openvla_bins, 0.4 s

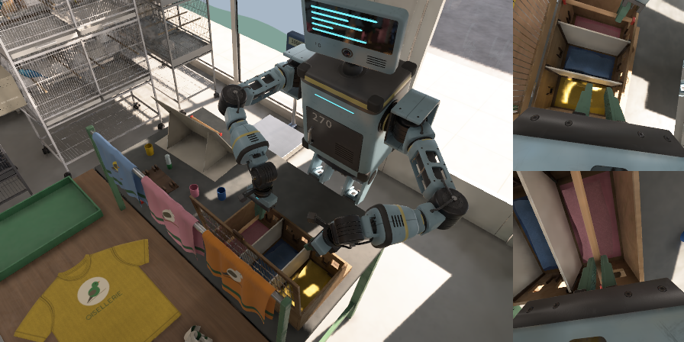R 11 165 1392, -7 75 66, -72 -49 48, 11. L 175 233 1177, -36 35 86, 69 -52 50, 22. Base. Camera 1242, 0 -70 -72

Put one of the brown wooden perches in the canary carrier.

128 131 131 128 128 128 0 128 128 128 128 128 128 52 128 128 128
